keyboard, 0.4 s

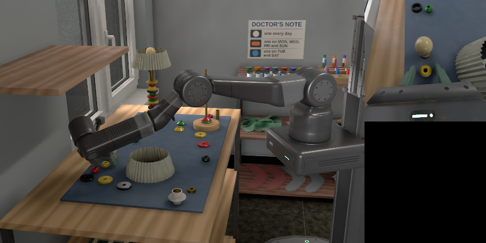R -285 672 1444, 15 77 63, 97 0 -23, 51. Base. Camera 699, -1 34 94, 100 2 0

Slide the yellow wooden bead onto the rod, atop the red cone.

> f2 x26
